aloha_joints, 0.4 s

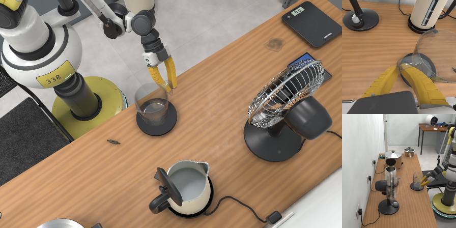R joints -48 43 159 -33 69 42, 509 337 104, 62 -7 -78, 14 -97 19, 7. Torso joints 110. Camera 989 101 1036, -38 17 -91, 56 83 -8
[-0.840, 0.751, 2.782, -0.573, 1.202, 0.742, 0.06, 0.110]

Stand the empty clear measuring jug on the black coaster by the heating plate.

[-0.836, 0.792, 2.829, -0.576, 1.178, 0.742, 0.01, 0.110]
